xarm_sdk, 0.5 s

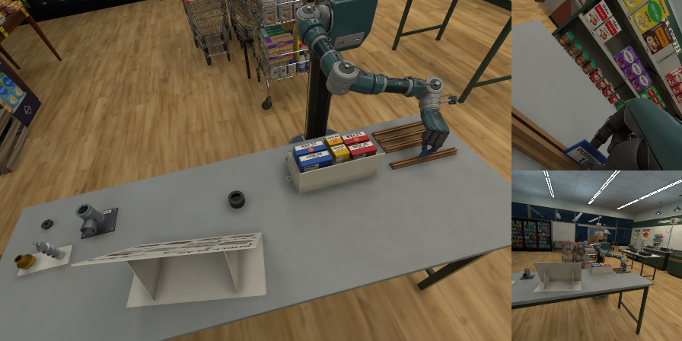R 661 107 871, 34 -30 -89, 93 -6 37, 5, tips 15 32 124, 16 61 126, 6 44 74, -10 40 66, -21 39 60. Base. Camera 1160 -576 1603, -63 5 -78, 21 97 -11
arm.set_servo_cartesian([660.7, 106.5, 871.3, 157.7, 14.9, 80.4])
arm.set_gripper_position(45)
arm.move_thumb(14.7, 32.4, 124.2)
arm.move_index(15.9, 61.2, 125.8)
arm.move_middle(6.0, 43.9, 74.2)
arm.move_ring(-9.7, 39.8, 66.0)
arm.move_little(-21.1, 39.3, 59.7)
base.move(0.0, 0.0, 0.0)

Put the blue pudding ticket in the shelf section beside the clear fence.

arm.set_servo_cartesian([660.7, 106.7, 871.8, 157.7, 14.9, 80.5])
arm.set_gripper_position(0)
arm.move_thumb(14.7, 37.4, 124.2)
arm.move_index(15.9, 55.2, 125.8)
arm.move_middle(6.0, 43.4, 73.9)
arm.move_ring(-9.7, 39.7, 65.9)
arm.move_little(-20.9, 39.3, 59.8)
base.move(0.2, -0.2, 0.0)
